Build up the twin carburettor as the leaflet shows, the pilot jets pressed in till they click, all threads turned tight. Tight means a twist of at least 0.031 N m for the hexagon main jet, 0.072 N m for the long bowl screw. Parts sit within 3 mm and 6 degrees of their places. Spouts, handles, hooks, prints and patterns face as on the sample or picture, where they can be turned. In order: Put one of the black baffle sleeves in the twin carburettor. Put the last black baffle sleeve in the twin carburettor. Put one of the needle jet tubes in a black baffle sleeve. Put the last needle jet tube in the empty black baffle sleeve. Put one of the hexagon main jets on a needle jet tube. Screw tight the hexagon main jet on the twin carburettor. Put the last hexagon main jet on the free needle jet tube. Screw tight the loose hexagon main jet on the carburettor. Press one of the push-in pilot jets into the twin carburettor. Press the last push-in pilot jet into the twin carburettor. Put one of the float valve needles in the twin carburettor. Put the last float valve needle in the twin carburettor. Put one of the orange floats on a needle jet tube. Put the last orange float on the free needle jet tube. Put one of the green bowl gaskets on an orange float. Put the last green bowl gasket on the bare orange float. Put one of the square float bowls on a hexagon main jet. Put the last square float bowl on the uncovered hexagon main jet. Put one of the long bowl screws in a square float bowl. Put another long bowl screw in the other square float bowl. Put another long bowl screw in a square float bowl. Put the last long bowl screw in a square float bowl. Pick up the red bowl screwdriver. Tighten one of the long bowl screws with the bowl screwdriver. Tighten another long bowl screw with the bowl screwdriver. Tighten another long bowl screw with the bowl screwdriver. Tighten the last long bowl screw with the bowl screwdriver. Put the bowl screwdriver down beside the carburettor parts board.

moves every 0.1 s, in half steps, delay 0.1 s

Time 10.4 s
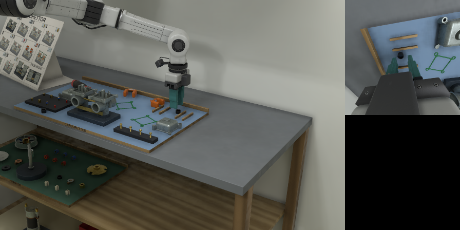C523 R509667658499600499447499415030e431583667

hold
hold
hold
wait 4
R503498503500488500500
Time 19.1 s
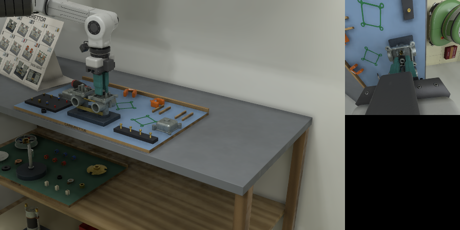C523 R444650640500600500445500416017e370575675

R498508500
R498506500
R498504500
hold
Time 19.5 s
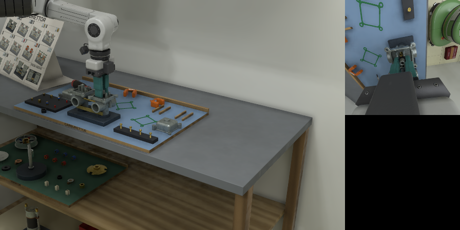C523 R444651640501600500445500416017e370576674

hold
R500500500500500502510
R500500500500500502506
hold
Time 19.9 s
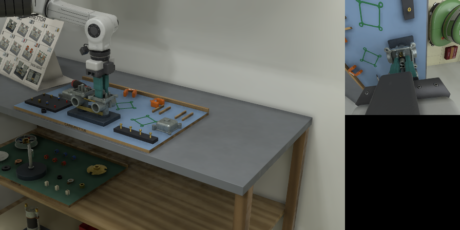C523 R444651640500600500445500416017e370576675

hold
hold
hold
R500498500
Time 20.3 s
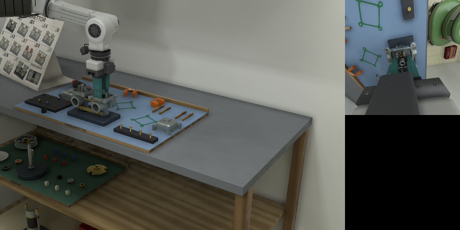C523 R444651640500600500445500416027e370576675

R500486500
R498472500
R494460501500494500500
R485454503500486500506
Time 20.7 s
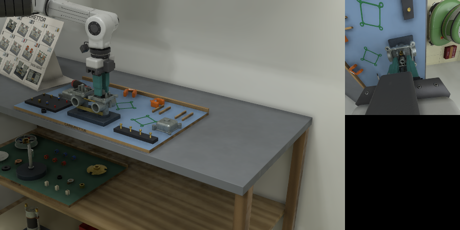C523 R443646640500600500446500416023e369574675

R459462510500466500500
R435478515500446500500e416486474
R416496519500432500500e395496457
R410506522500424500500e383504442
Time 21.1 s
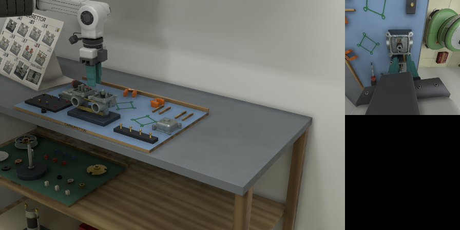C523 R431641643500600500479500402030e353571669

R405512523500422500500e380508429
R405512523500422500500e388508419
R405514523500420500500e394506410
R406516521500420500500
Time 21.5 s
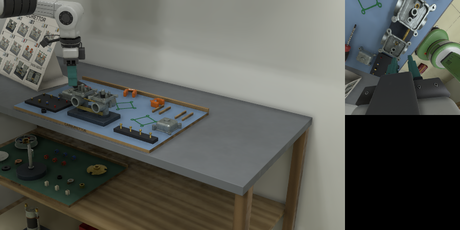C523 R411644648501600500536500407029e329572652

R406524521500422502500
R410538522500426502500
R425560517500440502500
R446578513500456500500
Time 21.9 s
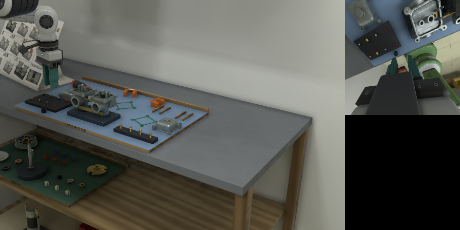C523 R392652652500600500578500438029e314577632

R472578506500474500500
R487566501
R498542502
R500522502
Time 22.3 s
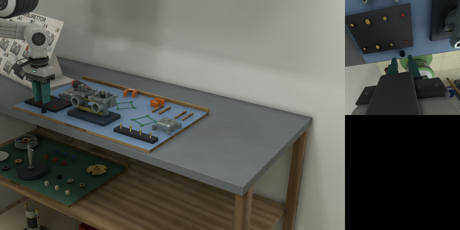C523 R389666653500600499585499447029e313585627

hold
hold
hold
hold
hold
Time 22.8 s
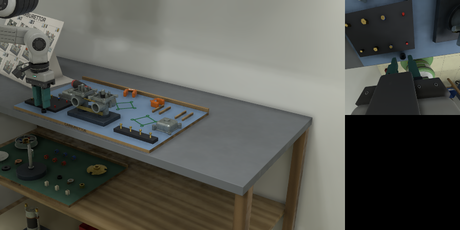C523 R389667653500600500585500447029e314586627

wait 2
R500508498
R500516498
R500522500
R500522500
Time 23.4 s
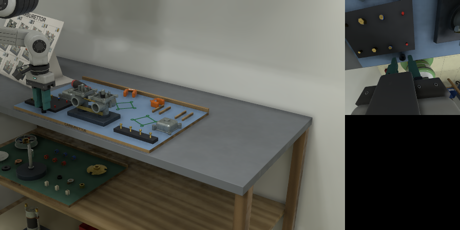C523 R389670653500600500585500447029e314587626

R500518498
R500510500
hold
hold
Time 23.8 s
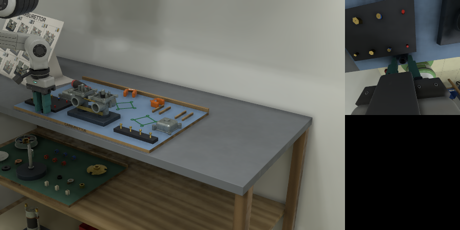C523 R389673653500600500585500447029e315589626

R500500500500500500484
hold
hold
hold
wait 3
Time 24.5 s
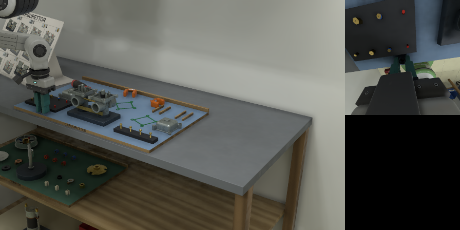C523 R389673653500600500585500447017e315589626

hold
R502484498
R504466499500502500500
R512440501502516500500e499460524
R525422499500532500500e505442544
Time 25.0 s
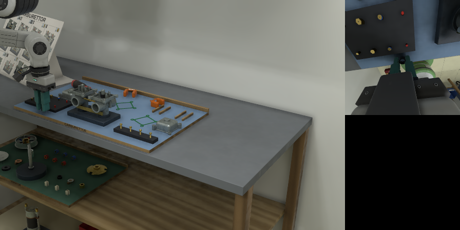C523 R389668653500600500584500446017e314585628

R543420499500554500500e521440564
R558430498500572500500
R566446500500582500500
R566460500500584500500e553486569
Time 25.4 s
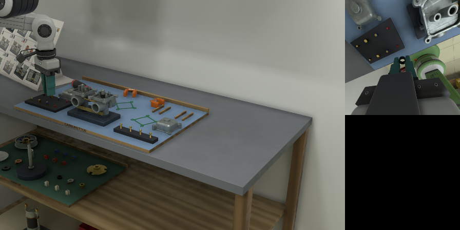C523 R401651653500600500547500412017e321573643

R566468498498584500500e553506558
R566470498498582500500e557504557
R566472500500582500500e558508553
R564476499500580500500e561508550
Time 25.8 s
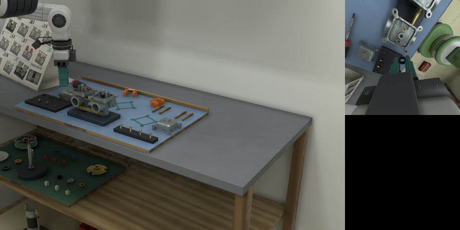C523 R413645653500600500495500400017e333574656

R556482498500572498500e556496543
R545490499500560498500e550488535
R529498500500538500500e532494523
R514504501500516500500e516496512
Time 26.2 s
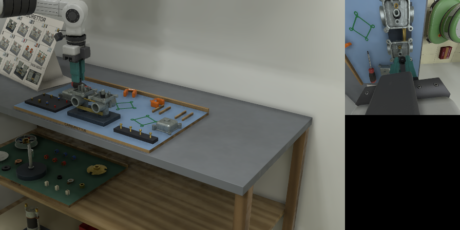C523 R424642653500600500447500415017e343573663

R504506499500504498500e504502501
R500502500
R498500500500500500500
hold
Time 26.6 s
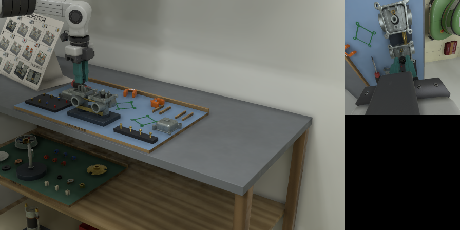C523 R425643653500600500445500416017e343573663

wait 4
R500502498
hold
R500504498
R500504500
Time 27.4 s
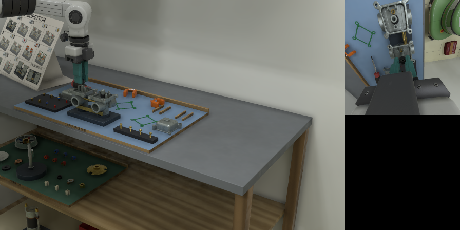C523 R425644653500600500445500416017e343573663

R500508500
R500510500
R500512500
R500510500
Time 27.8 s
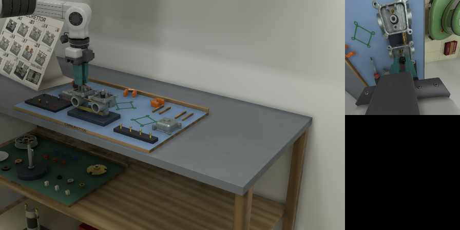C523 R425645653500600500445500416018e343574663

R500512500
R500510500
R500512500
R500512500
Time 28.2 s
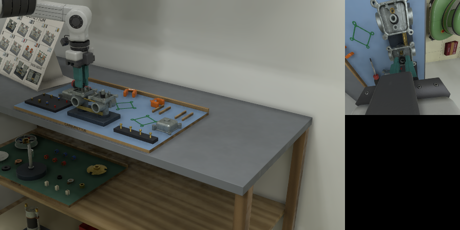C523 R425648653500600500445500416017e344576663

R498510500
R500510500
R500510500
R500510500
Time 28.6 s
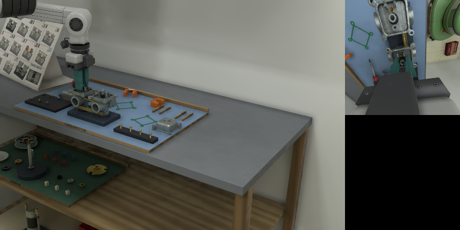C523 R425650653500600500445500416017e344577663

R498506500
R498504500
hold
hold
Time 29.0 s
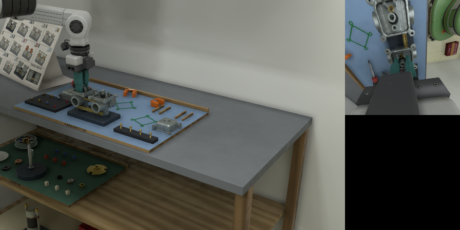C523 R425651653500600500445500416017e344578663

R500500500
hold
hold
hold
R500500500500500500510
R500500500500500500506
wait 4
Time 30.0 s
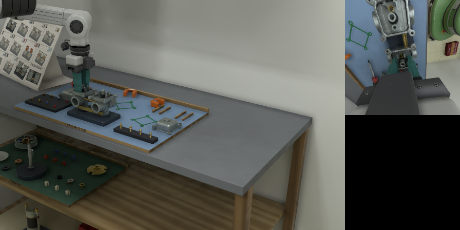C523 R425651653500600500445500416023e344578663

R500494500
R500484500
R498472500
R493460503
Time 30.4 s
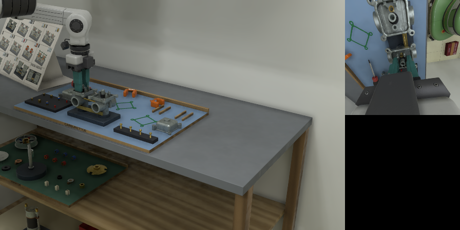C523 R425649653500600500445500416023e344576663

R483460515500500500494
R463478531e457494470
R443502547e439518450
R431522557
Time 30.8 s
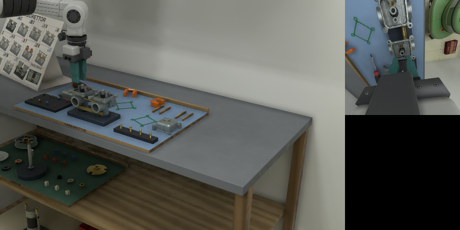C523 R417644659500600500445500416017e335575657

R425534562
R424538561
R425538562
R425538562
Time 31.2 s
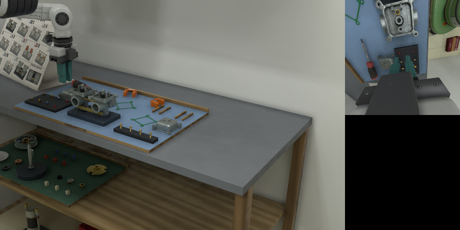C523 R402651672500600499445500416017e325576647

R425538562
R428540560
R433538555
R446536544e492506488
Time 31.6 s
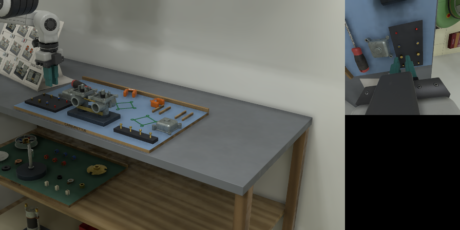C523 R386660684500600499445500416017e320578641

R463530529
R480520516
R492512507
hold
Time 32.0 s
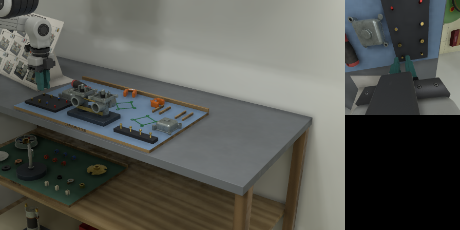C523 R381664689500600499445500416017e320580640

hold
hold
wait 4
R500506500
R500516500
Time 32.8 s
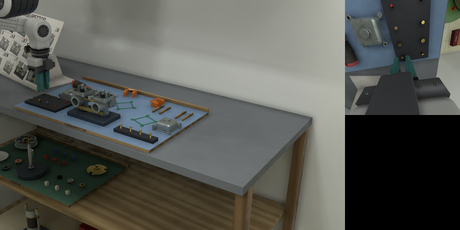C523 R381665689500600500445500416017e320580640

R502522498
R500524500
R500518500
R500510500
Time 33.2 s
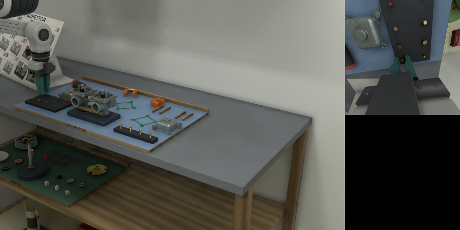C523 R381670689500600500445500416017e321583640

hold
hold
R500498500500500500482
hold
hold
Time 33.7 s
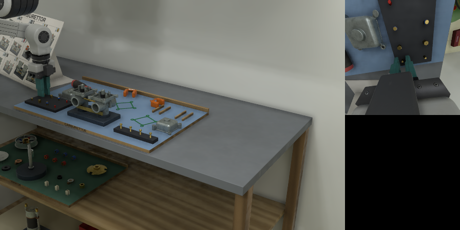C523 R381670689500600500445500416017e321583640

hold
hold
hold
hold
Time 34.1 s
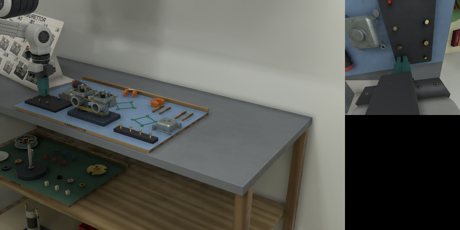C523 R381670689500600500445500416004e321583640

hold
R500488500
R505474497
R517462485500494500500
R535456471500488500500
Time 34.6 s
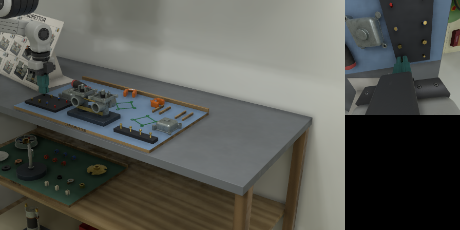C523 R383666688500600500447500415004e320581640

R555452454500482500500
R570450441500476500500e514486521
R577450435500474500500
R579450435500474500500
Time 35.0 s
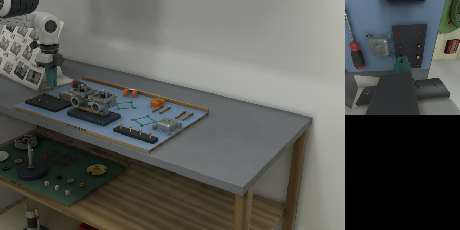C523 R398654675500600501463501407004e322578643

R580452433498472500500
R580454433498472500500
R580454433498472500500
R577454437500474500500
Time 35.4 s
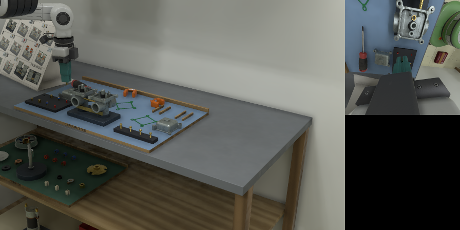C523 R413645662500600500480500402004e331580652

R567464443500476500500e563508548
R555478452500480500500e557508541
R535492471498488500500
R517502487498494500500
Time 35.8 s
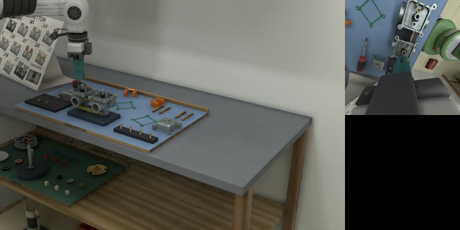C523 R424640653500600500494500400004e342582660

R505504497
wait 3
R500500500
hold
hold
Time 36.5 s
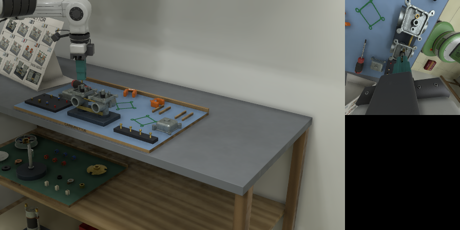C523 R425641652500600500495500400004e343583661

hold
R500502500
hold
R502502500
R502504500
R500508500
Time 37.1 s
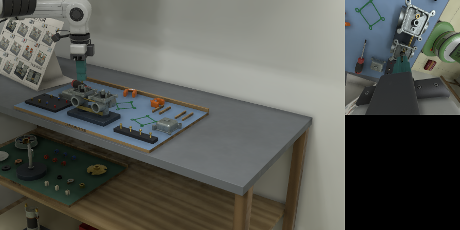C523 R425642652500600500495500400004e343583661

R498510498
R500510498
R500510500
R500510502
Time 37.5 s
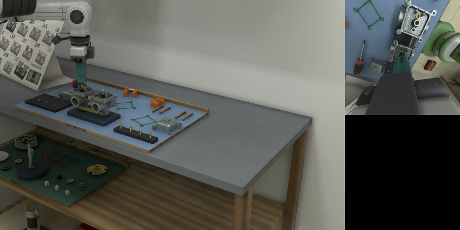C523 R425644652500600499495499400004e343584660

R500508500
R500506500
hold
hold
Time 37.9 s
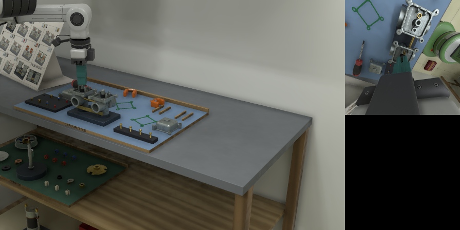C523 R425645652500600500495500400004e343585660

hold
R500500500502500500510
R500500500502500500508
R500500500500500500500
hold
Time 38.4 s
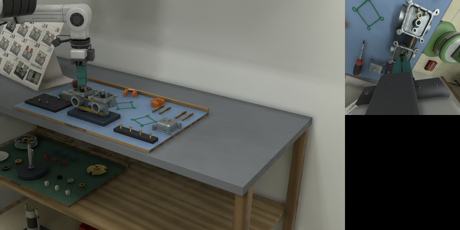C523 R425645652500600500495500400014e343585660

hold
hold
R498494500
R494482501
R478480510500500500506
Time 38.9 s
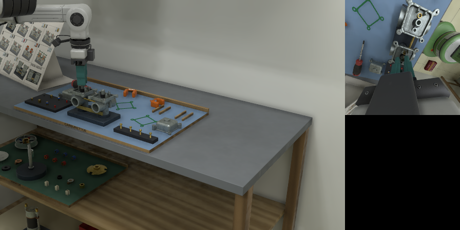C523 R425644653500600500495500400012e342584660

R452490523
R430508532
R416524537
R410534540
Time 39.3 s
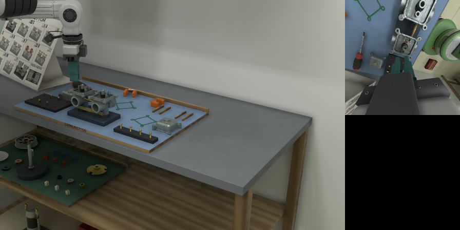C523 R414644658500600500495500400013e329582650

R409538542e435486433
R409540542
R410540540
R410540540
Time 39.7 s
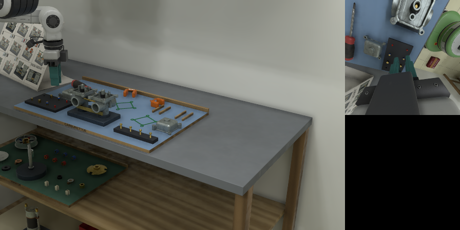C523 R392653667500600500495500400018e317580636

R410540540
R421540536
R436538529
R459530520
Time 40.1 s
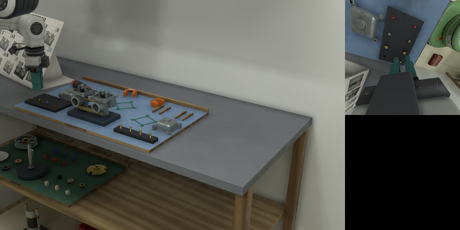C523 R377661674500600500495500400018e312581627

R478520508
R493510503
R500504500
hold
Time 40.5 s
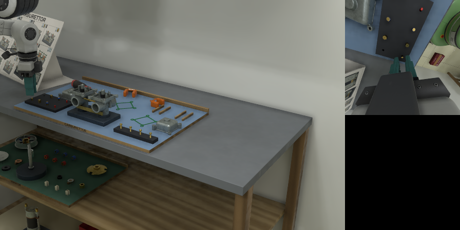C523 R373665676500600500495500400018e312582626

hold
hold
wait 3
R500506500
R500514500
